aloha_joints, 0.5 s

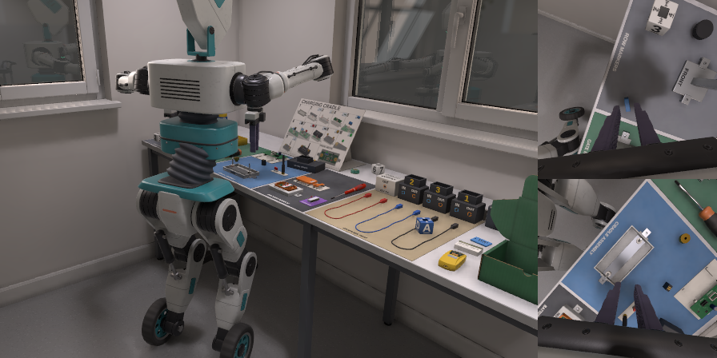R joints 104 28 -111 124 -87 71 -7, 327 -85 111, 0 0 -100, 98 18 0, 28. L joints 75 62 -84 72 85 -81 106, 504 470 55, 0 0 -100, 100 9 0, 28. Torso joints 331. Base. Camera -1330 -955 614, 85 41 -32, 44 -90 2
[1.311, 1.077, -1.474, 1.262, 1.491, -1.408, 1.846, 0.22, 1.821, 0.489, -1.945, 2.169, -1.524, 1.236, -0.123, 0.22, 0.331, 0.000, 0.000, 0.000]

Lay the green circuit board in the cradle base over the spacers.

[1.313, 1.078, -1.473, 1.263, 1.491, -1.410, 1.846, 0.22, 1.743, 0.368, -1.905, 1.613, -1.415, 1.294, -0.279, 0.56, 0.330, 0.000, 0.000, 0.000]
